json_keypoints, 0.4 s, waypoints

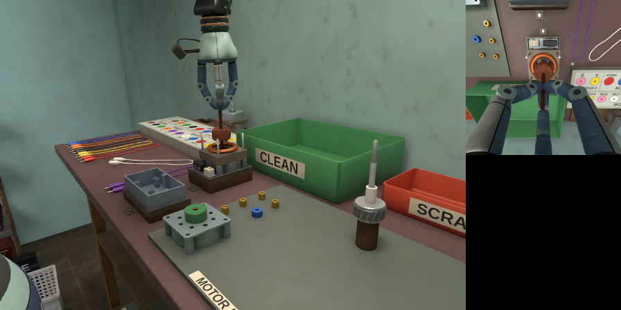R 495 179 183, 0 -1 -100, 51 86 -1, 1, tips 0 -9 145, 7 5 145, -7 4 145. Base. Camera 93 -427 300, 55 77 -31, 80 -59 -5
{"arm": {"points": [495.9, 180.7, 302.9, 490.0, 169.9, 183.1, 500.8, 188.0, 182.7], "thumb": [0.0, -9.3, 145.5], "index": [7.0, 4.5, 145.0], "middle": [-6.8, 4.1, 145.3]}, "base": [0.0, 0.0, 0.000]}

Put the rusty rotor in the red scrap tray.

{"arm": {"points": [495.8, 180.7, 376.2, 484.4, 160.7, 256.5, 506.2, 197.1, 255.9], "thumb": [0.0, 13.5, 130.5], "index": [-18.2, -12.1, 123.0], "middle": [19.4, -13.3, 122.3]}}
